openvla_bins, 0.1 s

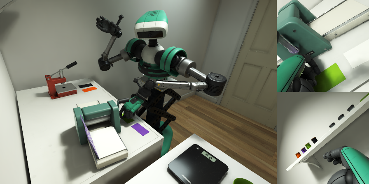R -158 -387 831, 38 42 -82, -81 -27 -52, 96, tips 15 -12 123, 21 106 124, 4 106 125, -13 107 122, -28 104 102. L -55 138 820, -11 83 55, 82 -24 52, 30, tips 16 -16 107, 16 -78 108, 6 -44 74, -10 -40 66, -22 -39 60. Camera 1325, 7 -89 -45

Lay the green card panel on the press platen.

128 128 128 128 128 128 255 128 128 128 128 128 128 128 128 128 128 128 128 128 128 128 126 129 127 128 128 128 80 128 128 128 128 128 128 128 128 128 128 128 128 128 128 128
